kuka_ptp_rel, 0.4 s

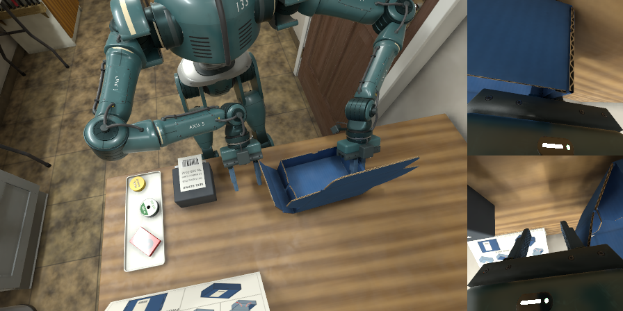R joints 86 23 -107 118 34 -89 108, 471 -57 885, 71 -7 -70, 8 100 -1, 60. L joints 71 62 -92 107 42 -47 61, 545 280 835, 63 -8 -77, 7 100 -5, 9. Torso joints 361. Base. Camera 691 -132 1544, -44 9 -90, 32 94 -6

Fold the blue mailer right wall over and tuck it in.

R: PTP_REL {A1 2.54, A2 -6.52, A3 9.81, A4 -16.31, A5 19.34, A6 3.34, A7 -14.24}
R: GRIP(59.6)
L: PTP_REL {A1 -0.51, A2 -1.17, A3 -0.23, A4 -0.03, A5 -2.30, A6 -2.08, A7 0.77}
L: GRIP(0.0)
